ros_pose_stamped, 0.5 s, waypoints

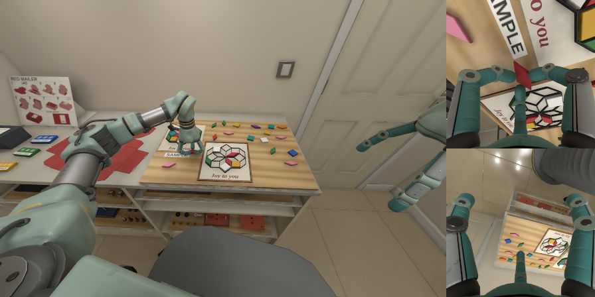R 361 -255 298, 0 0 -100, 0 100 0, 142, tips 0 -82 147, 71 41 147, -71 41 147. L 542 293 43, 0 0 -100, 92 38 0, 22, tips 0 22 133, 14 -8 132, -15 -9 133. Base. Camera 106 23 524, 71 20 -68, 27 -96 0
right_pose: {position: {x: 0.3609, y: -0.2548, z: 0.2982}, orientation: {x: -0.001, y: -1.000, z: 0.000, w: 0.001}}
right_gripper: {position: 0.1421}
right_thumb: {thumb_x: 0.0000, thumb_y: -0.0818, thumb_z: 0.1467}
right_index: {index_x: 0.0707, index_y: 0.0408, index_z: 0.1467}
right_middle: {middle_x: -0.0707, middle_y: 0.0408, middle_z: 0.1467}
left_pose: {position: {x: 0.5418, y: 0.2933, z: 0.0427}, orientation: {x: 0.555, y: 0.832, z: 0.002, w: 0.001}}
left_gripper: {position: 0.0217}
left_thumb: {thumb_x: 0.0000, thumb_y: 0.0225, thumb_z: 0.1329}
left_index: {index_x: 0.0145, index_y: -0.0084, index_z: 0.1322}
left_middle: {middle_x: -0.0146, middle_y: -0.0092, middle_z: 0.1326}
base: {forward: 0.0000, left: 0.0000, turn_left: 0.000}

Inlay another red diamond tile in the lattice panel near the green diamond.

right_pose: {position: {x: 0.3613, y: -0.2560, z: 0.2978}, orientation: {x: -0.001, y: -1.000, z: 0.000, w: 0.001}}
left_pose: {position: {x: 0.5520, y: 0.1842, z: 0.0417}, orientation: {x: 0.474, y: 0.880, z: 0.002, w: -0.001}}
left_gripper: {position: 0.0071}
left_thumb: {thumb_x: 0.0000, thumb_y: 0.0195, thumb_z: 0.1315}
left_index: {index_x: 0.0132, index_y: -0.0062, index_z: 0.1310}
left_middle: {middle_x: -0.0130, middle_y: -0.0065, middle_z: 0.1313}
